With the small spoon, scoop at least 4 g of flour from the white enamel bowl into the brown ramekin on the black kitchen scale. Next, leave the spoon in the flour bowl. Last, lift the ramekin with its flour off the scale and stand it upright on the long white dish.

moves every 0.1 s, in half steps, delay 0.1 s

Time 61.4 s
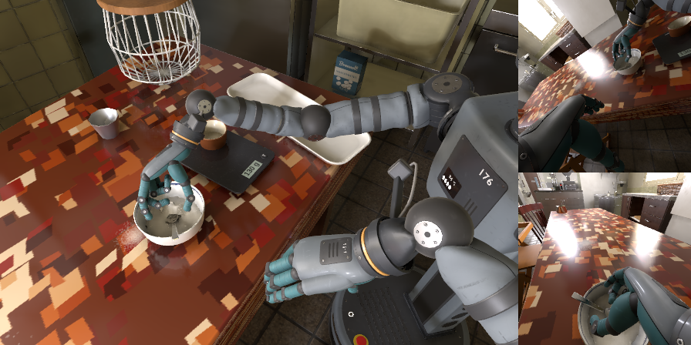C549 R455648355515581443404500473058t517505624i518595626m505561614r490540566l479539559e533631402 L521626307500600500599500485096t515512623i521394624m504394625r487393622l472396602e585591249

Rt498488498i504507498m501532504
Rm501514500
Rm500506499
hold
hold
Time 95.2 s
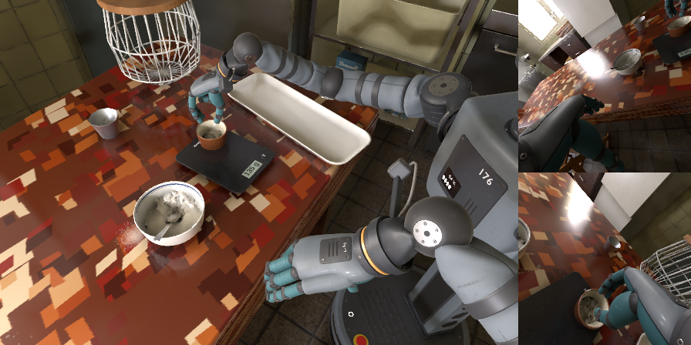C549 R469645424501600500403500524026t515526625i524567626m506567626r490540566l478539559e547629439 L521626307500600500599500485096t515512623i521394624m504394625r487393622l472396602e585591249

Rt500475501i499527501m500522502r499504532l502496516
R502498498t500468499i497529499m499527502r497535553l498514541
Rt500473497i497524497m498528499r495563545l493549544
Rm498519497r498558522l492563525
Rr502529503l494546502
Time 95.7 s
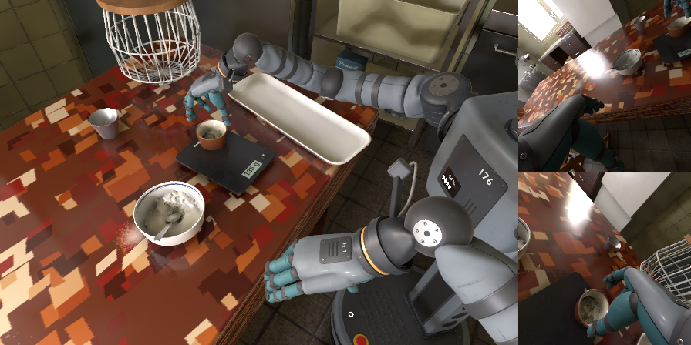C549 R469645424501600500403500524089t515494625i521601626m505596628r485571620l477553602e547630439 L521626307500600500599500485096t515512623i521394624m504394625r487393622l472396602e585591249

Rr501513498l500519495
Rm500501500l500508496
hold
Rl500503498
hold
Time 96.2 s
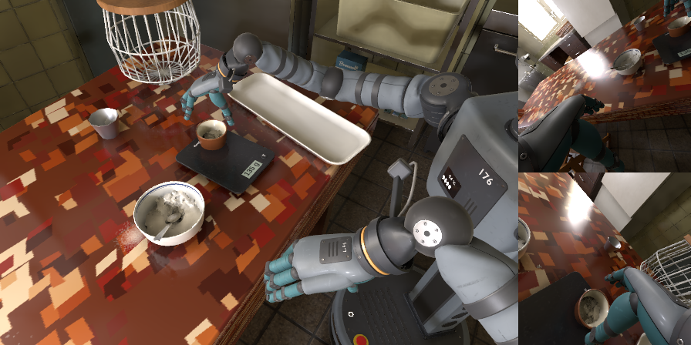C549 R469645424500600500403500524096t515488623i521604625m504606625r487606622l472601604e547629439 L521626307500600500599500485096t515512623i521394624m504394625r487393622l472396602e585591249

hold
hold
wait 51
R502516498t500501501i500501500m500499500r501499500
R504534501500500502500
R504540501
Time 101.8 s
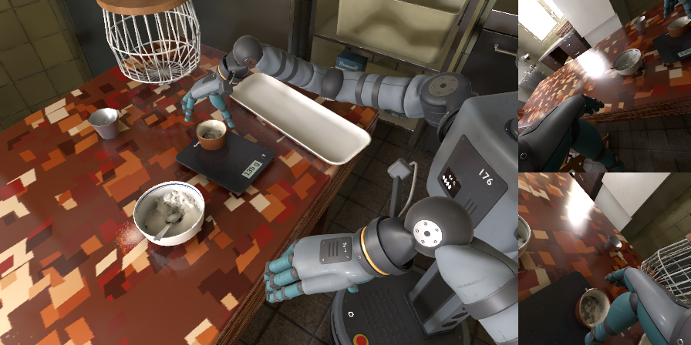C549 R469648424500600500403500524096t515488623i521605625m504606625r488606622l472603603e548630439 L521626307500600500599500485096t515512623i521394624m504394625r487393622l472396602e585591249

R502538500
R502536500
R502532498
R502526498
R502520498
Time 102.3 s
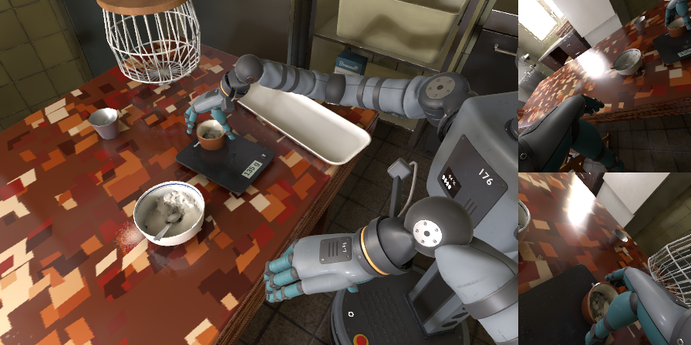C549 R469658424500600500403500524096t515489623i521605624m504606625r488606622l472603603e551635440 L521626307500600500599500485096t515512623i521394624m504394625r487393622l472396602e585591249

R502510498
hold
hold
Rt500504501i500494501m500497500r500498500l500497501
Rt500506501i500492501m500495500r500495500l500496502
Rt500506501m500495500l500495502
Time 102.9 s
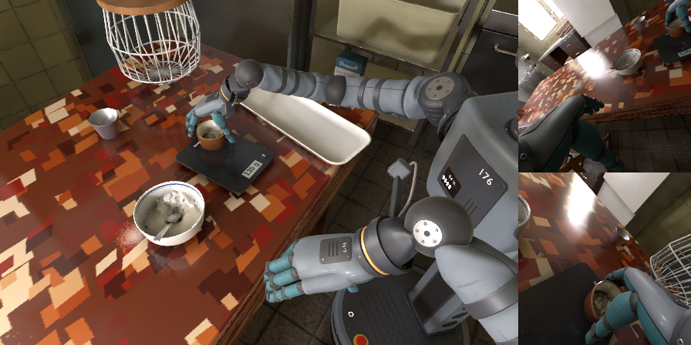C549 R469660424500600500403500524096t514491624i521601625m504604625r488604622l473600605e552636441 L521626307500600500599500485096t515512623i521394624m504394625r487393622l472396602e585591249

Rt501503501i500495500m500495500r500496500l500495502
Rt501498500i500496500m500495500r500495500l500495502
R502500500i500495500m500495500l499494502
Ri500501500m500495500r499495500l499495501
Rm500495500r499495500l499498500
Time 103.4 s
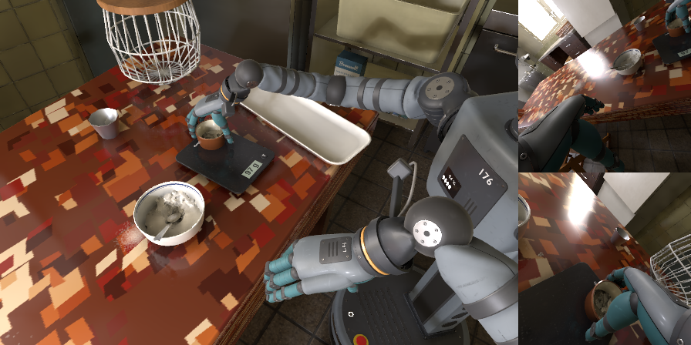C549 R469660424500600500403500524087t516492624i521593625m504596625r488597622l473587610e552636440 L521626307500600500599500485096t515512623i521394624m504394625r487393622l472396602e585591249

Rm500495500r500495500l499501499
Rm500495500r500495500l499503498
Rm500495500r500495500l499503498
Rt500506501i500498500m500499500r500497500l499507498
Rt500513502i500494500m500499500
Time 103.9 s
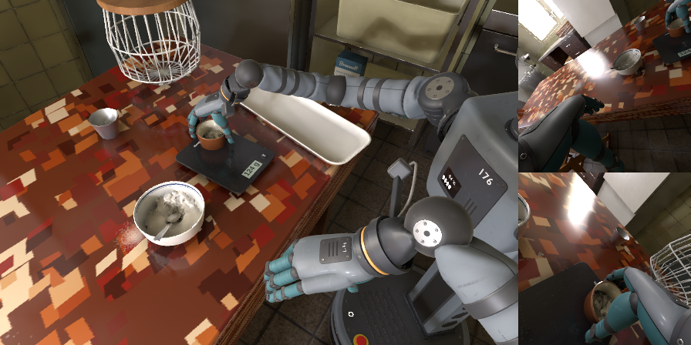C549 R469660424500600500403500524085t515492624i521595626m504589625r487589622l473583611e552636441 L521626307500600500599500485096t515512623i521394624m504394625r487393622l472396602e585591249

Rt500519503i500491501m500497500r500499500
Rt500517502i500491501m500496500l500503499
Rt500513500i500493500m500493499r500497500l500501499
Rm500492499
Rt499510500i500493500
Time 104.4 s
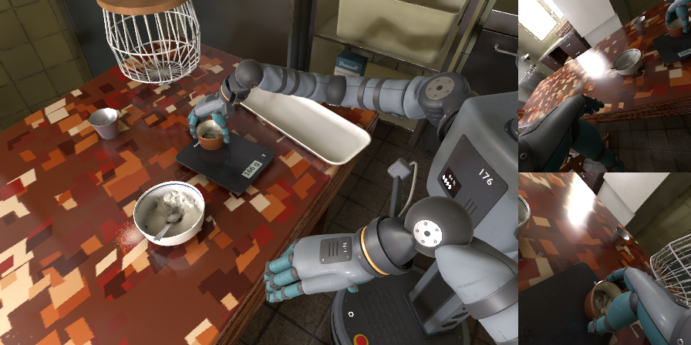C549 R469660424500600500403500524070t516504626i521589626m504589625r487587622l473585610e552636441 L521626307500600500599500485096t515512623i521394624m504394625r487393622l472396602e585591249

Rr500497500
hold
hold
R507478504
R514458511500504500500
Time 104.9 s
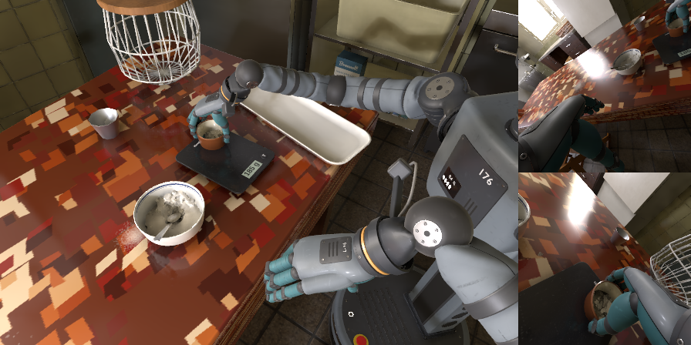C549 R469660424500600500403500524069t516504626i521588626m504588625r487586622l474584611e552636441 L521626307500600500599500485096t515512623i521394624m504394625r487393622l472396602e585591249

R523450526500508500500
R534456538500512500500
R547470554500516500500
R557486564500520500500
R562496571500522500500e560478550
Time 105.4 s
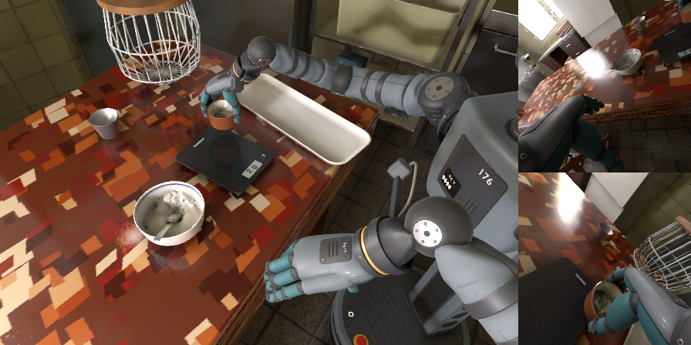C549 R478650435500600500406500535069t516504626i521588626m504588625r487586622l474584611e556632447 L521626307500600500599500485096t515512623i521394624m504394625r487393622l472396602e585591249

R562498573500522500500
R557498568500522500500
R554500561500520500500
R547498554500516500500e566398535
R538498539500512498500e553366520
